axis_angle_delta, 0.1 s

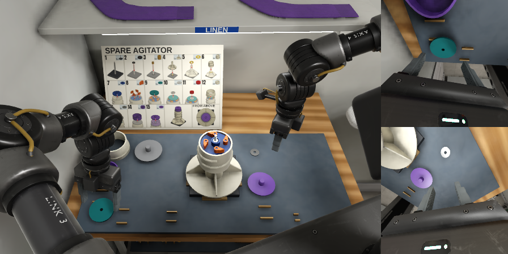R 490 -209 134, 0 0 -100, 64 -77 0, 49. L 515 332 70, -23 20 -95, -57 -82 -3, 88. Base. Camera 27 221 814, 65 -22 -73, -34 -94 -2

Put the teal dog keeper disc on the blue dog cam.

right position: 0.0 0.0 0.0
left position: 0.1 0.9 -1.8; rotation: 0.99 -0.12 0.00 0.5; gripper: 9.1
base: 0.0 0.0 0.0
